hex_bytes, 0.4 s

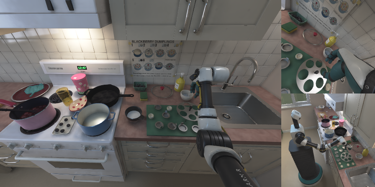R 349 445 562, 0 100 0, 4 0 100, 36, tips 15 22 125, 23 72 125, 6 73 126, -10 40 66, -21 39 59. Base. Head 2 38. Camera 1564, 0 62 79, 100 0 0

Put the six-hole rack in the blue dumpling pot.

7D07F88A1800800800A08800800800800800800800800800800800800800800800803804800800800
